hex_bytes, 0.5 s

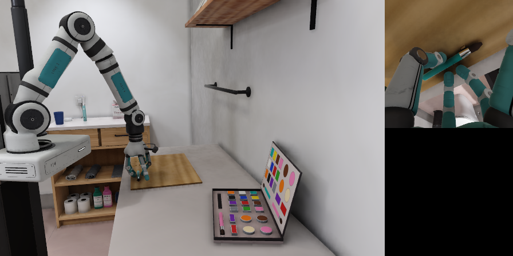R -251 445 1193, 0 100 0, -98 0 -20, 24, tips 0 -20 147, 113 -37 129, 12 16 146, -11 16 147, -113 -37 129. Base. Camera 474, 0 20 98, 100 2 0

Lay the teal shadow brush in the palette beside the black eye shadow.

80080284B800800800F4580086C8018008008007C07AD7FE8457A3800800800800800800800
